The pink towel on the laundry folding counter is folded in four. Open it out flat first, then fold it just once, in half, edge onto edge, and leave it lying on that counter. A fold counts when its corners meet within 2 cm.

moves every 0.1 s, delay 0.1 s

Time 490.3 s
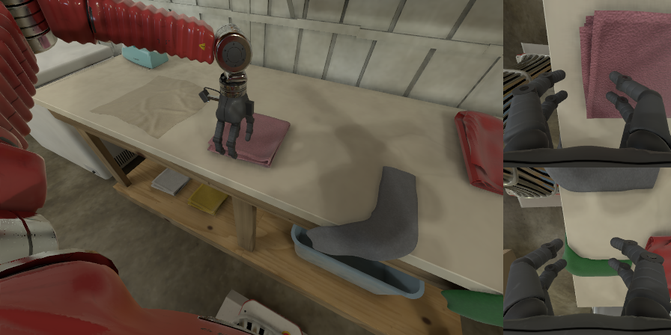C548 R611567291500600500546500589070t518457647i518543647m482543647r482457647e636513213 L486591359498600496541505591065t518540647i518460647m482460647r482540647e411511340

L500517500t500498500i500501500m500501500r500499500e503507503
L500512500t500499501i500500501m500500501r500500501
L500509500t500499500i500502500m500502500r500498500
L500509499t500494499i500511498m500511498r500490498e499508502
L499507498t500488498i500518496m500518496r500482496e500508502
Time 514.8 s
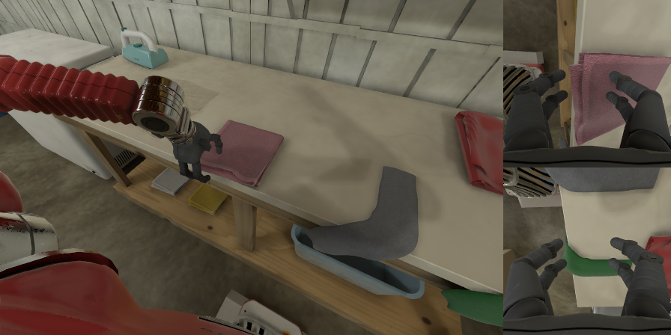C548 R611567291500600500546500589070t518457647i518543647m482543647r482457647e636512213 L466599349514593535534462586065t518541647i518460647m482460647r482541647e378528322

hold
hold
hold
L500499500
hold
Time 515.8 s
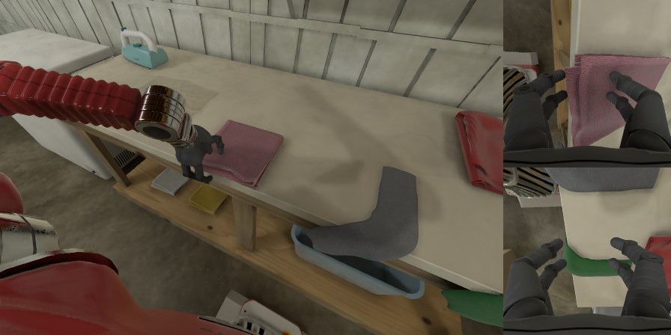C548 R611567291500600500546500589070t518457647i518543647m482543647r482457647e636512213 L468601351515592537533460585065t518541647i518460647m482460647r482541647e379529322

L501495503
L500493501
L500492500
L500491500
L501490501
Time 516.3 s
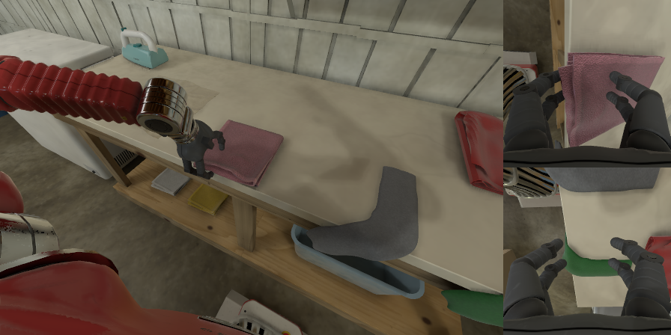C548 R611567291500600500546500589070t518457647i518543647m482543647r482457647e636512213 L468599352515591537533460585065t518541647i518460647m482460647r482541647e379529322

L502492503499500501500
L503493506498500502500
L505494508497500502500
L509495506496500501500
L513497503495500501500
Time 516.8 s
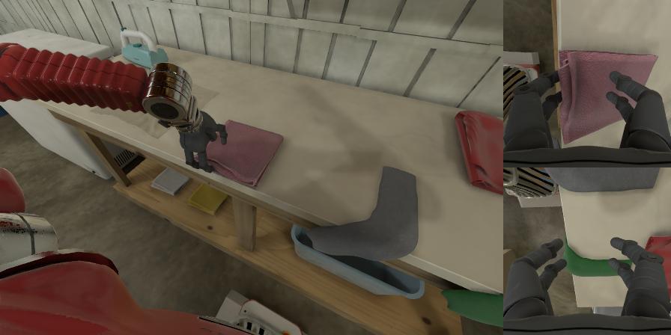C548 R611567291500600500546500589070t518457647i518543647m482543647r482457647e636512213 L470595355513593534534463587065t518541647i518460647m482460647r482541647e382526324

L516498499495500502500
L518499496496500502500
L518500495496500501500
L515500494496500501500
L513500494497500501500
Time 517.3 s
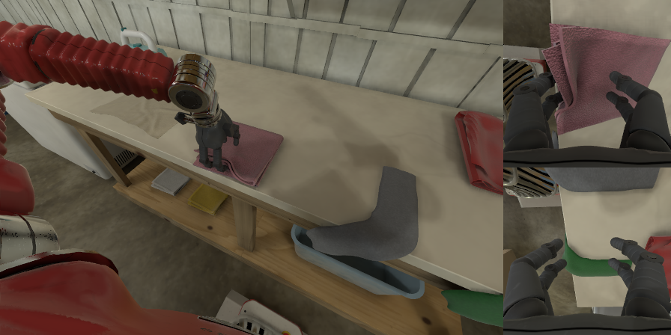C548 R611567291500600500546500589070t518457647i518543647m482543647r482457647e636512213 L479595354510596526535472589065t518541647i518460647m482460647r482541647e392522332

L509499495
hold
hold
hold
hold
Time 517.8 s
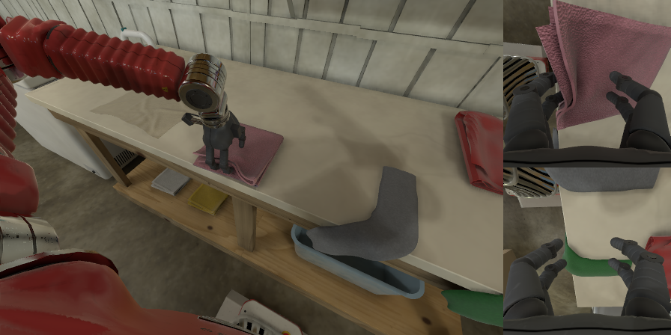C548 R611567291500600500546500589070t518457647i518543647m482543647r482457647e636512213 L482596353510597524535474590065t518541647i518460647m482460647r482541647e396521335

hold
L495498499
L491497499
L488497499
L487497499
L492497499
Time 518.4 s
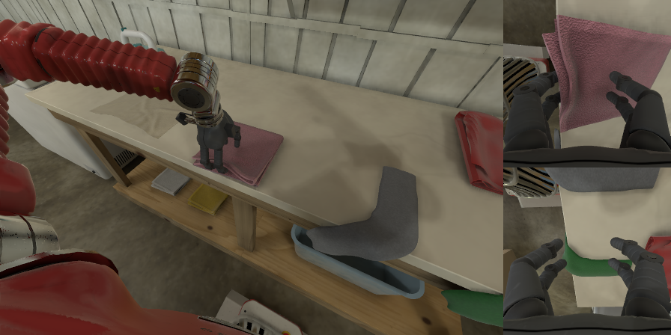C548 R611567291500600500546500589070t518457647i518543647m482543647r482457647e636512213 L479595352510597524535474590065t518541647i518460647m482460647r482541647e393522333

hold
hold
hold
hold
L497499497
L495499495e497499497
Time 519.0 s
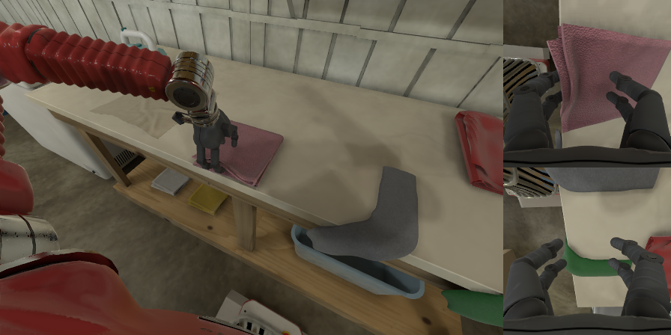C548 R611567291500600500546500589070t518457647i518543647m482543647r482457647e636512213 L477595352510597524535474590065t518541647i518460647m482460647r482541647e391522332

Le496497497
hold
hold
hold
L497499498
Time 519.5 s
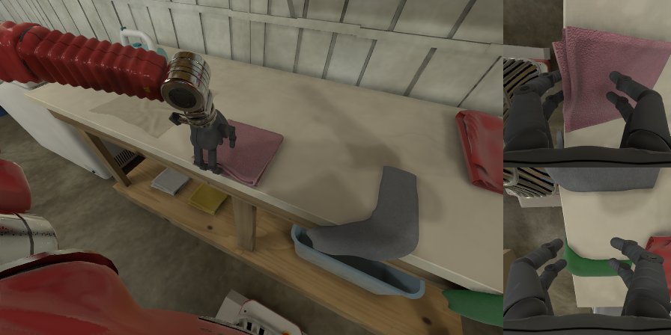C548 R611566291500600500546500589070t518457647i518543647m482543647r482457647e636512213 L476594351510597524535474590065t518541647i518460647m482460647r482541647e389521330

L495499497
L496499497
hold
hold
hold
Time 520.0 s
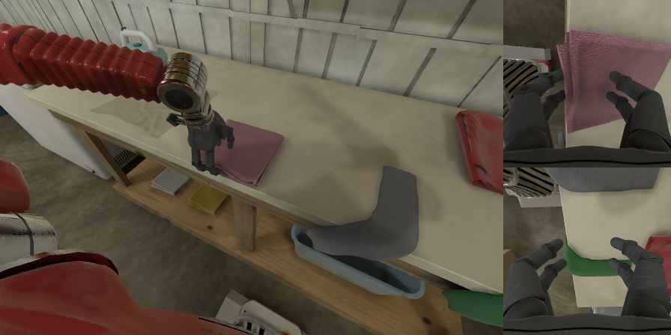C548 R611566291500600500546500589070t518457647i518543647m482543647r482457647e636512213 L474594350510597524535474590065t518541647i518460647m482460647r482541647e388522330

L501498503498500501500
L503497506496500502500t500498500i500502500m500502500r500498500
L505497506496500502500t500497499i500505499m500504499r500495499
L505498504496500501500t500489498i500516497m500516497r500484498
L506499501495500501500t500498500i500502500m500502500r500498500
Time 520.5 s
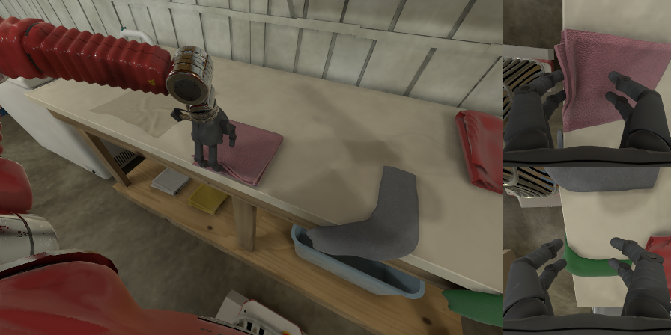C548 R611566291500600500546500589070t518457647i518543647m482543647r482457647e636512213 L476594352507598519536479591060t518538646i518463647m482462647r482538646e391521331

L508500499495500501500t500497501i500502501m500502501r500498501
L509500498496500502500t500499501i500502501m500502501r500498501
L509500497496500502500t500491499i500513498m500513498r500487498
L507500496496500502500t500498500i500503500m500503500r500498500
L506501496496500501500t500497500i500501500m500502500r500498500
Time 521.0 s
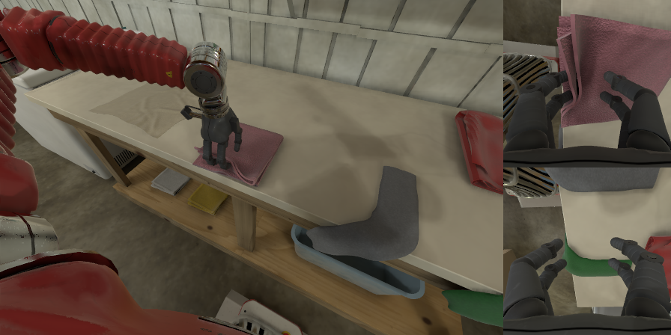C548 R611566291500600500546500589070t518457647i518543647m482543647r482457647e636512213 L480595352504599511536488592040t518530646i518474646m482473646r482527646e397519335

L504501497496500501500t500499500i500501500m500501500r500499500
L501501498496500502500t500491498i500512497m500512497r500488497
L500500498496500502500t500498500i500503500m500503500r500498500
L500500498496500501500t500496501i500502501m500503501r500498501
L499501498495500502500t500498501i500499502r500500502
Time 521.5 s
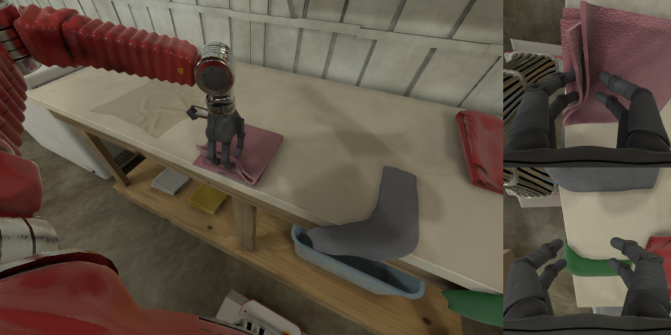C548 R611566291500600500546500589070t518457647i518543647m482543647r482457647e636512213 L482595350501600504536496593029t518524645i518480645m482479645r482521645e401518338

L499501498494500502500t500496501i500502501m500503501r500497501
L500501499493500502500t500495500i500504500m500504500r500496500
L499501499493500503500t500496498i500506498m500506498r500495498
L499501498494500503500t500484494i500522491m500522491r500479492
L500500498494500502500t500474488i500536480m500536480r500464481
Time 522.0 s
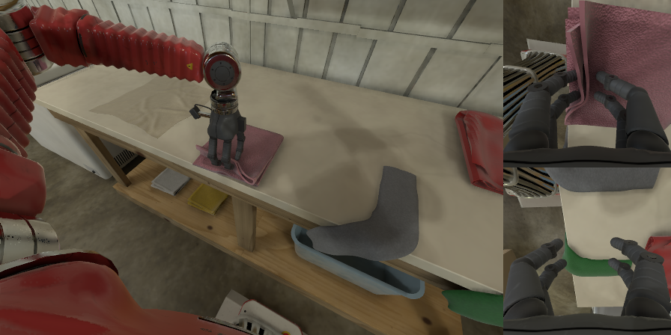C548 R611566291500600500546500589070t518457647i518543647m482543647r482457647e636512213 L481597349497600491536510593021t518519646i518482646m482482646r482519646e404519339

L500500498496500502500t500471484i500539474m500539474r500460474
L499501499497500501500t500476487i500533478m500535477r500465478
hold
hold
Li500534477r500466477
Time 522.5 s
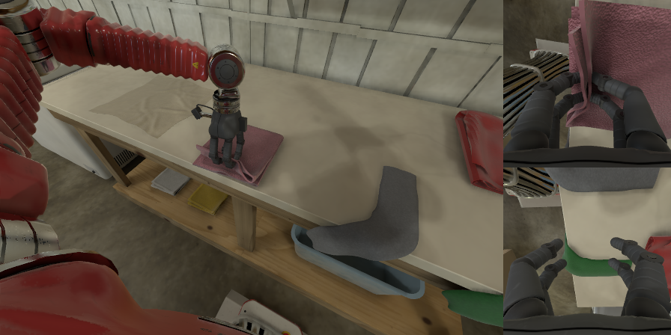C548 R611566291500600500546500589070t518457647i518543647m482543647r482457647e636512213 L481598349495599485536516592001t518509643i518492642m482491643r482509643e406520340

Lt500476486m500536476r500465477
hold
L500499500
Li500535476r500465476
Lm500536475
L500499499
L501493500502501499500
L502483503506501498500r500464476e495489496
L502475505509502497500
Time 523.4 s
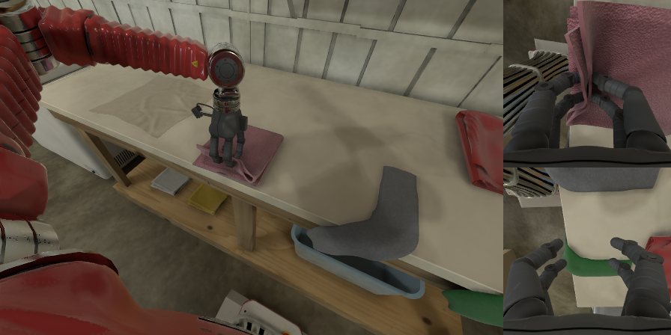C548 R611566291500600500546500589070t518457647i518543647m482543647r482457647e636512213 L481597349495599486537515592001t518510643i518493643m482492643r482509643e406519340

L503470506511503496500
L502471506510503496500
L502474505509502496500t500475485
L501482503506501497500r500464475
L501491501
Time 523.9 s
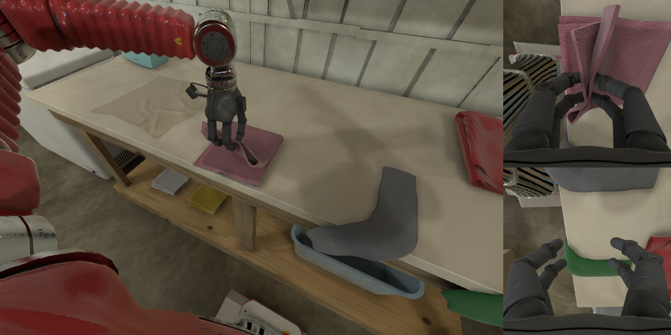C548 R611567291500600500546500589070t518457647i518543647m482543647r482457647e636512213 L483583353503600505541494591001t518510643i518493643m482492643r482509643e402514337

hold
hold
hold
hold
hold
